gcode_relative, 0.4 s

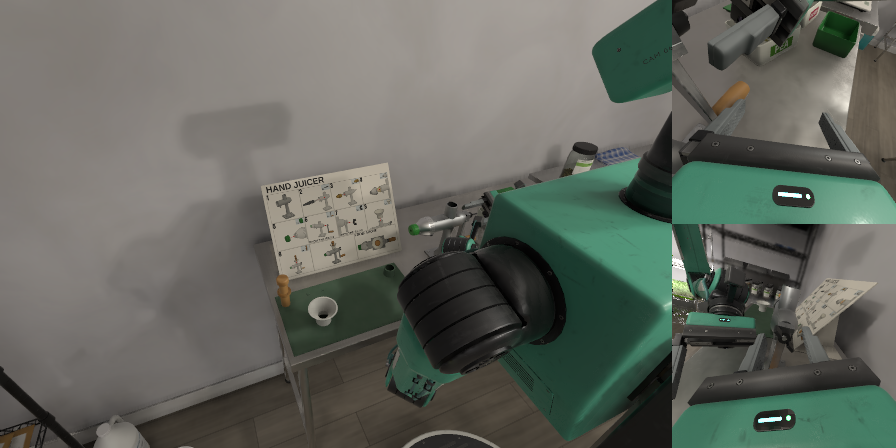R 562 -252 145, 0 100 1, 91 0 41, 53. L 481 -266 49, 27 -81 -52, -95 -31 -1, 110. Base. Camera -125 473 796, 75 -29 -60, -37 -93 -1

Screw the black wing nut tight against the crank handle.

T1 G91 G1 X0.3 Y0.1 Z0.0 A-0.1 B-12.3 C-0.1 S17.0
